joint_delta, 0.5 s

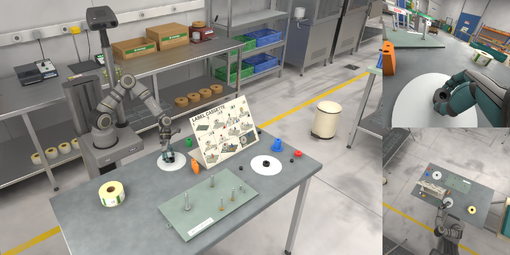R joints -105 50 -48 115 -14 37 151, 357 265 20, 39 18 -90, 43 -90 0, 31, tips 13 18 104, 17 62 105, 4 62 105. Torso joints 579. Base. Camera 1472 -340 1062, -69 47 -55, 58 81 -4

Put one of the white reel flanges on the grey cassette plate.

R467428454514475547473484t500512497i500492498m500494499 B500500500
